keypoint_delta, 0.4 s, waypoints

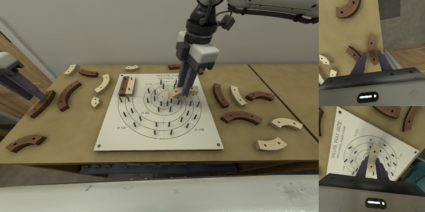R 87 276 289, -5 100 -2, 30 0 -96, 29. L -494 313 284, 0 100 0, -100 0 3, 44. Base. Head -2 53. Camera 366, 0 80 60, 100 0 0

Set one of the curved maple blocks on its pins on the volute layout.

R461500471488500464523499521 L500500500 B500500500
